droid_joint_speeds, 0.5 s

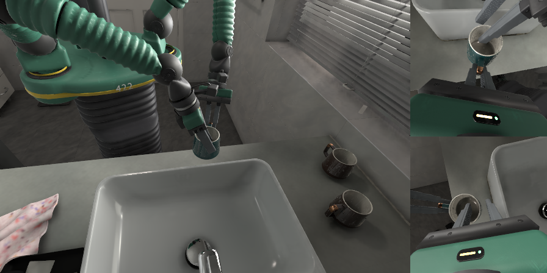R joints 5 56 57 95 118 -35 5, 523 157 141, 24 37 -90, 93 -36 10, 40. L joints 61 34 43 137 74 9 39, 442 214 112, 42 -36 -83, -66 -75 0, 13. Torso joints 653. Camera 899 -118 610, -60 41 -69, 52 85 6

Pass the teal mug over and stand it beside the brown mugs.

[0.29, -0.27, 0.26, 0.18, 0.26, -0.14, -0.15, 0.63, -0.01, 0.00, -0.01, -0.01, -0.01, 0.01, 0.01, 1.00, 0.000]
